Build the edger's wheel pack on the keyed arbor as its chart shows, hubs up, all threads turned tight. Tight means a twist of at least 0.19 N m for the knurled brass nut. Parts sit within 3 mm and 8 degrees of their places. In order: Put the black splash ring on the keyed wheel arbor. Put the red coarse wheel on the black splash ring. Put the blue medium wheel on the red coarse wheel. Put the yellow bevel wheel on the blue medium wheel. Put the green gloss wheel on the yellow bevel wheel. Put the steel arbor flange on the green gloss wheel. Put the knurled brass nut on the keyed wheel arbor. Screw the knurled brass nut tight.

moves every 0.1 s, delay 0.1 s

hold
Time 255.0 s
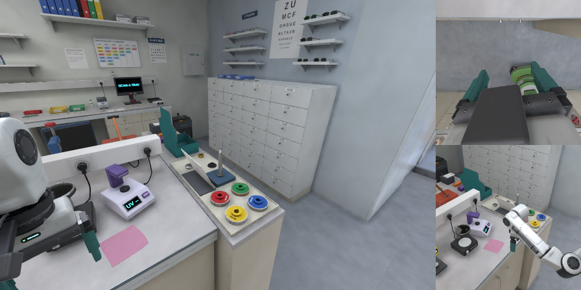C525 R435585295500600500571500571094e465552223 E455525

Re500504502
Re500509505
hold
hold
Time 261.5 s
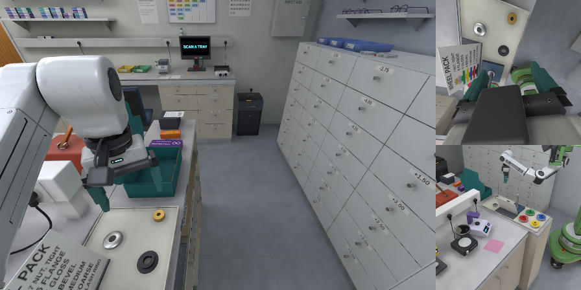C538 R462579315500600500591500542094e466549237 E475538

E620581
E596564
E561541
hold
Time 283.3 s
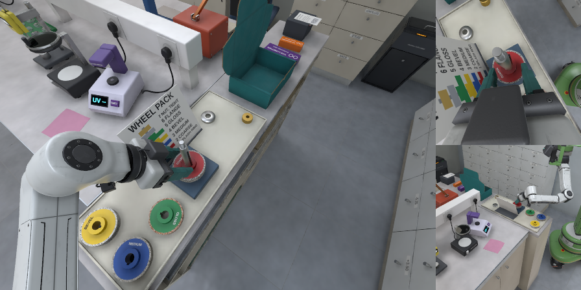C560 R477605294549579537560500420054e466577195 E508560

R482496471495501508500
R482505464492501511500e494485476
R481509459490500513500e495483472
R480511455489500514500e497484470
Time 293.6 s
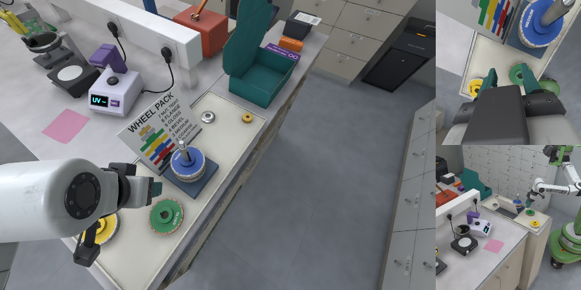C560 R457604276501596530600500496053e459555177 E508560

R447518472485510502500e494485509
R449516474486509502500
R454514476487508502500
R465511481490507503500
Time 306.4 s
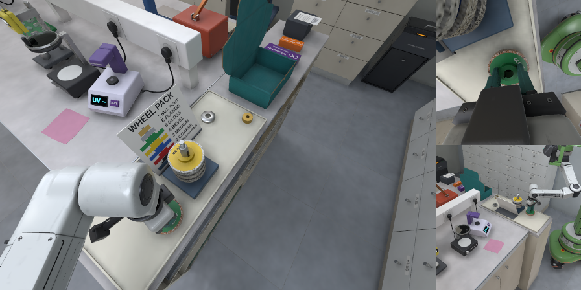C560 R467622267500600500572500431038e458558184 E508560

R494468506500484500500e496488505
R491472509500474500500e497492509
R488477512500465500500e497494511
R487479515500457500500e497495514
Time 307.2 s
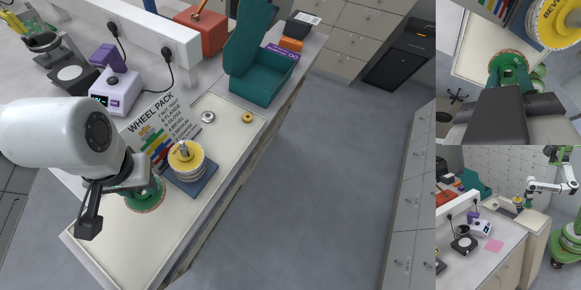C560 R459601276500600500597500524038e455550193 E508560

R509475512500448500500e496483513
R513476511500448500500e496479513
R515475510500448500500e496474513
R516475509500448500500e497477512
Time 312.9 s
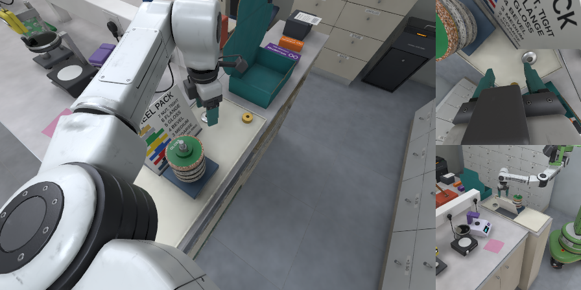C560 R493605334500600499455501589065e472546252 E508560

R502531540
R501524530
R500517520
R499509510
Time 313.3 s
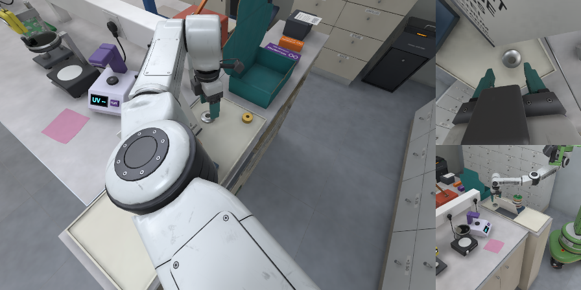C560 R493616349500600499455501589065e487549266 E508560

R500503504501501500500
hold
hold
hold
hold
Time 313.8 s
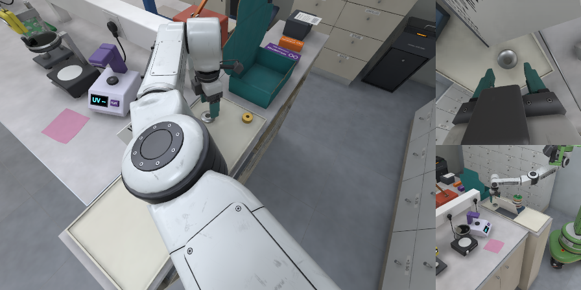C560 R493618351500600500456500590065e490550269 E508560

hold
R500512499
R500524499
R500526500
R500520500
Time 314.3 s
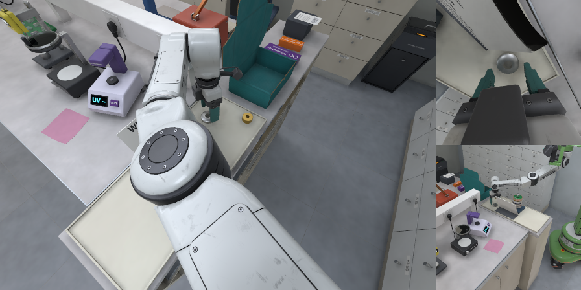C560 R493625351500600500456500590065e491553269 E508560

R500511500
hold
hold
R500500499500499501475
hold
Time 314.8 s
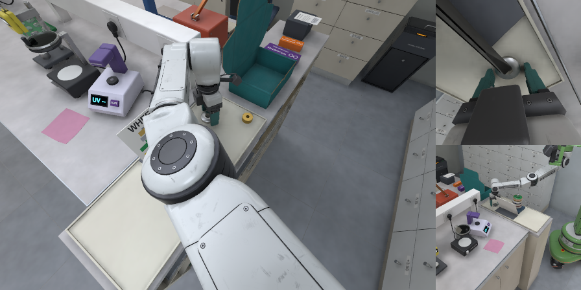C560 R493629351500600500456500590065e493555269 E508560

R500499500500500500500
hold
hold
hold
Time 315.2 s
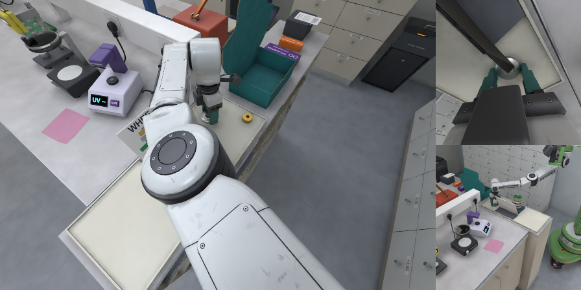C560 R493629351500600500456500590051e493555269 E508560

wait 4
R501499500
hold
hold
hold
R500487500
R500473499
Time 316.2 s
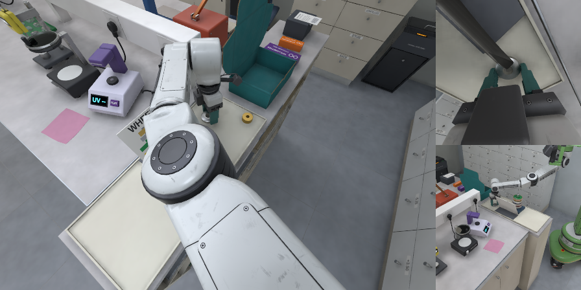C560 R493629351500600500456500590051e493555269 E508560

R498456498e486478497
R497446494e481472493
R491441483e473473485
R484444472e466477473
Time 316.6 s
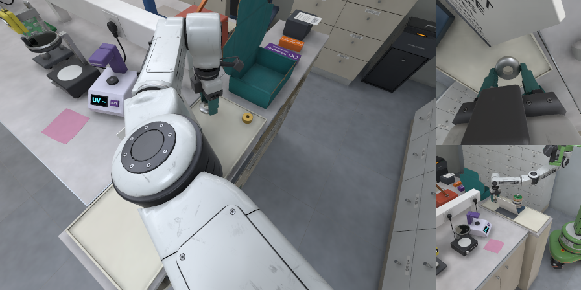C560 R493612350500600501456499590051e487547267 E508560

R477450461
R474458454
R474464454e469498459
R476468459e476500464
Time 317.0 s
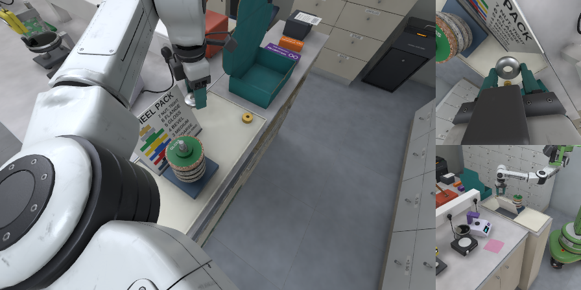C560 R484591335499600501456499590051e472540253 E508560

R481476468e484501474
R487483478
R494492489
hold
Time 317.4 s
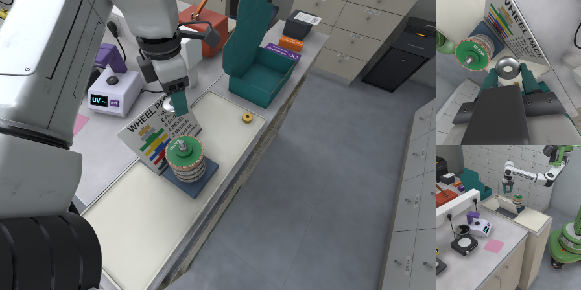C560 R476581321500600501456499590051e464540241 E508560

hold
hold
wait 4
R503500489
R506501478e491502481
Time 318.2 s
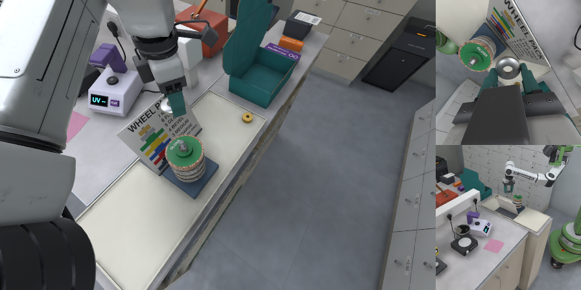C560 R476580320500600500456500590051e464539240 E508560

R509501471e488499474
R510502469e489499474
R510502468e490499474
R509503470e491498475
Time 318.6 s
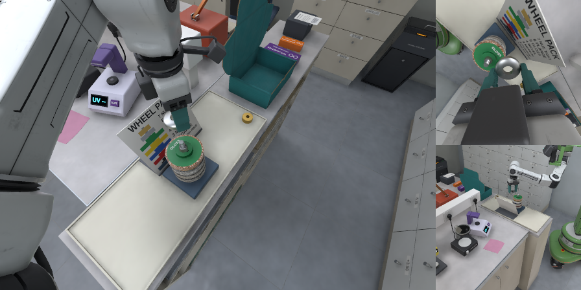C560 R479581309499600501456499590051e459540230 E508560

R507508478e493497480
R505514486e496503486
R502517493e499507493
R500517498
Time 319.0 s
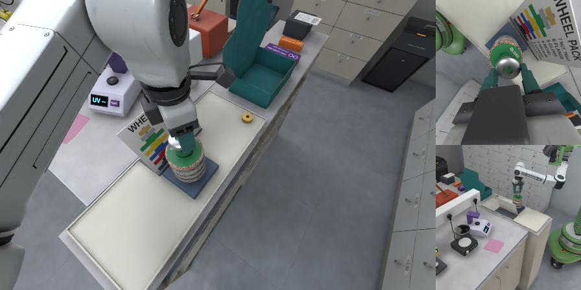C560 R482585299500600500456499590051e456540222 E508560

R500513500
R500510500
R500505500
R500502500500500500515
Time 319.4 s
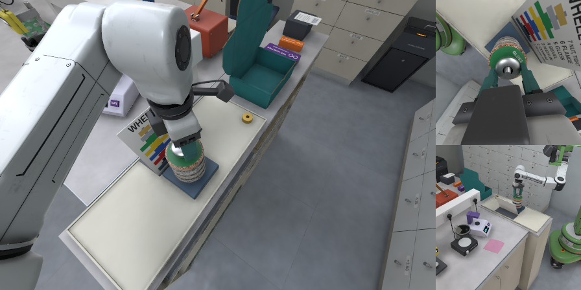C560 R482591299500600500456500590051e457544221 E508560

hold
hold
hold
hold
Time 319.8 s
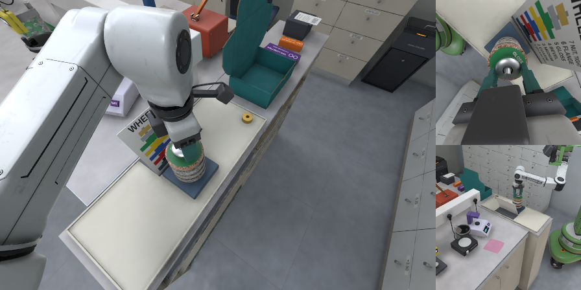C560 R482592299500600500456500590058e457544221 E508560

hold
hold
hold
R501488500500500500485
R501478500
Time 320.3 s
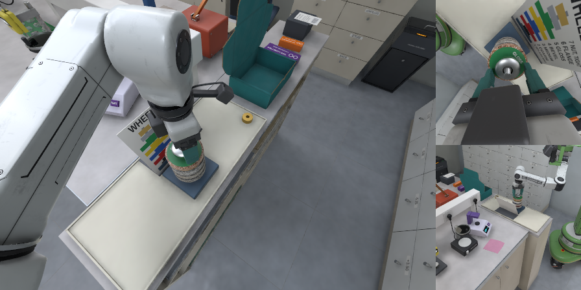C560 R482591299500600500456500590066e457544221 E508560

R501476502500499500500e498481503
R502481504500498500500e500487506
R507492508500496500500
R513503514500495500500
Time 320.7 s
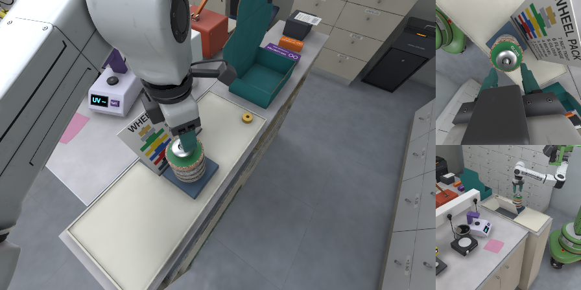C560 R483583300500600500454500589051e456538223 E508560

R520514523500496500500
R526521529500497500500
R532527535500498500500
R535531539500497500500e523512542
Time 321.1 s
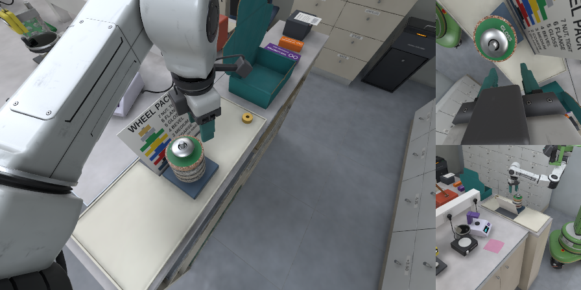C560 R493589311500600500449500586051e460542233 E508560

R537532542500497500500e527511543
R537532542501497500500e531512543
R538532542501497500500e534513540
R537532541501497500500e538513540
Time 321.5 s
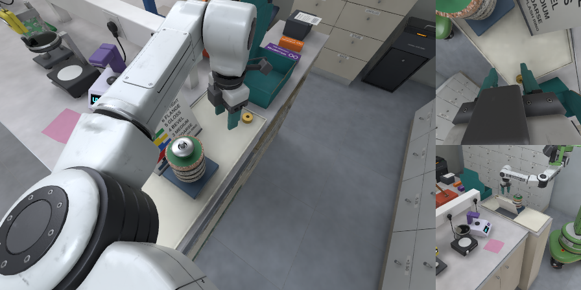C560 R508603328500600500445500584051e472547251 E508560

R535530538501497500500e538512535
R530526534501497500500e536509530
R523520526
R515513518501499500500
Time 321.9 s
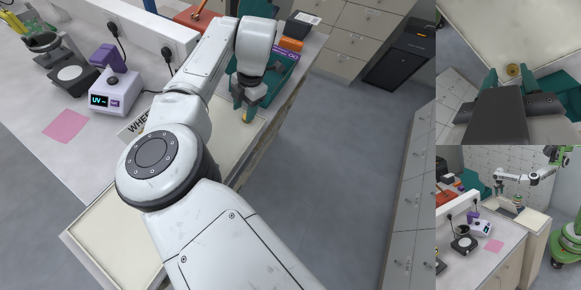C560 R522615344500600499442501581051e488552267 E508560

R507506509
hold
hold
hold
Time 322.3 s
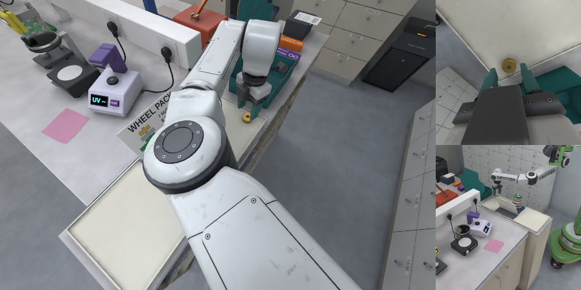C560 R525618347500600500441500581051e494553271 E508560

hold
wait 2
R500512500
R500524499
R501526499
